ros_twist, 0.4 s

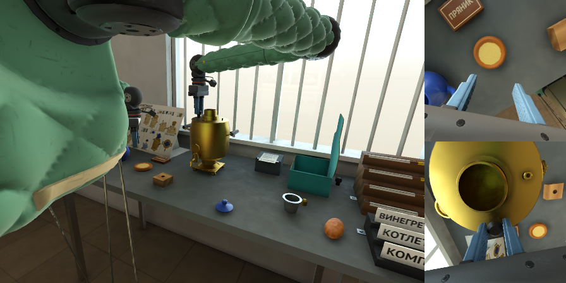R 742 32 285, 0 0 -100, -100 1 0, 25. L 553 256 141, 0 -1 -100, -77 -64 1, 59. Base. Camera -143 -465 437, 87 41 -28, 44 -90 3

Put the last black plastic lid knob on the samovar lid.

right_twist: {linear: {x: -0.001, y: -0.001, z: 0.001}, angular: {x: 0.00, y: 0.00, z: 0.00}}
right_gripper: {position: 0.035}
left_twist: {linear: {x: 0.000, y: 0.000, z: 0.000}, angular: {x: 0.00, y: 0.00, z: 0.00}}
left_gripper: {position: 0.059}
cmd_vel: {linear: {x: 0.000, y: 0.000}, angular: {z: 0.000}}
